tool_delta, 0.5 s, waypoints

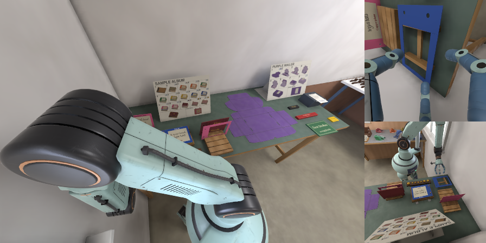R -242 657 228, -17 72 67, -27 63 -73, 77, tips 0 -48 147, 40 23 147, -40 23 147. Base. Head -43 50. Camera 731, 0 76 65, 100 0 0

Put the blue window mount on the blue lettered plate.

R486463496484521604565t500447486i551530485m449530486 E501500
